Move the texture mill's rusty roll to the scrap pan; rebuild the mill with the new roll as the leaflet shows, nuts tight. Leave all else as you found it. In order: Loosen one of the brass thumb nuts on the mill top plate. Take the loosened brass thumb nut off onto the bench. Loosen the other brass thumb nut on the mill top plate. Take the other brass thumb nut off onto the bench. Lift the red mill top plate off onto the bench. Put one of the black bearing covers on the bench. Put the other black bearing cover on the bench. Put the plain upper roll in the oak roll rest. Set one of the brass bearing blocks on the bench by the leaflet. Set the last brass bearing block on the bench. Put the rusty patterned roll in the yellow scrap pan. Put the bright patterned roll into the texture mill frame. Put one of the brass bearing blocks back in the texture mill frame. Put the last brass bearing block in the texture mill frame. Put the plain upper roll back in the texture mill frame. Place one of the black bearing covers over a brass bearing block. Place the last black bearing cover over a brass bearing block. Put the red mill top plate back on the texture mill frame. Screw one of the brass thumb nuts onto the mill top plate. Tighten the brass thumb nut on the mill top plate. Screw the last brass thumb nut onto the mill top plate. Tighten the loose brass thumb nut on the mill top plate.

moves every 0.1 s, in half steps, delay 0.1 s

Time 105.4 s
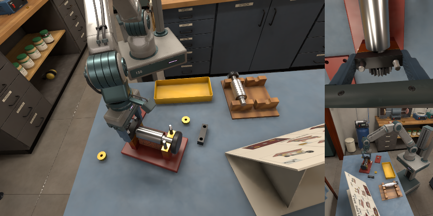C550 R465614324500600500463500407071e454528407

R500478500500500500490
R500454500
R500434500
R496436501
R476458507
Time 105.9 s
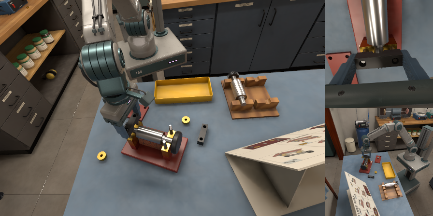C550 R465605324500600500463500407071e454525409

R454484519
R434522528
R430550529
R435572526
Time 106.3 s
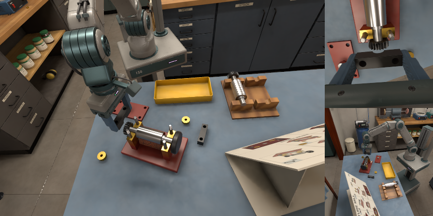C550 R455604327500600500463500407071e450523413

R445578522
R459580516
R472578512
R483570506
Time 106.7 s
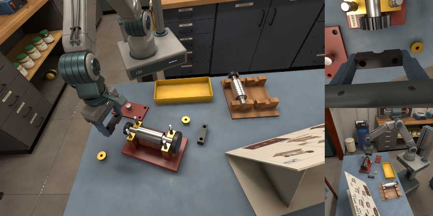C550 R445620331500600500463500407071e446525411

R493556504
R499532501
hold
hold
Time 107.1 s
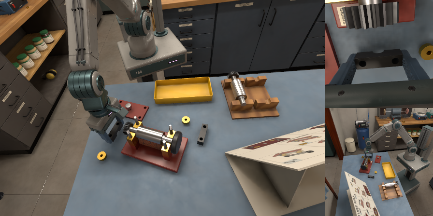C550 R444630332500600500463500407071e445527408

hold
hold
R500514500
R500530500
R500534500
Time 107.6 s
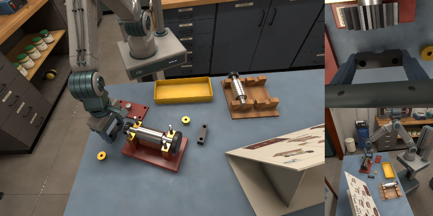C550 R444632332500600500463500407071e445528407

R500522500
R500510503
hold
hold
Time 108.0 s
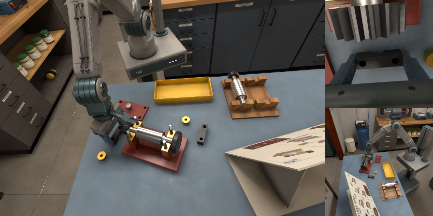C550 R444635332500600500463500407071e444529406

R500498500
hold
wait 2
R500500500500500500519
hold
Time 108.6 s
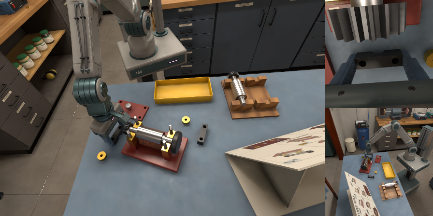C550 R444635332500600500463500407083e445529406

hold
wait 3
R499478501
R501454501
R511430497
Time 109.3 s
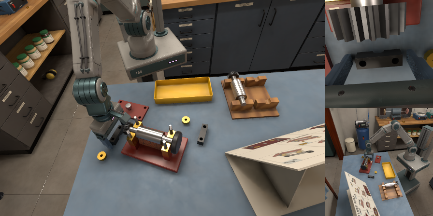C550 R444633332500600500463500407090e445527408

R525424491
R546422481
R566428472
R583436467
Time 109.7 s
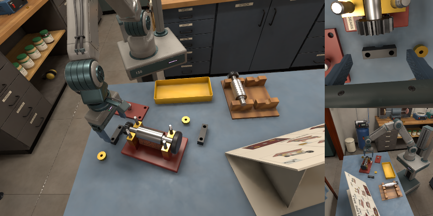C550 R450617329500600500463500407090e449525411

R592442464
R596446462
R594448464
R580456469
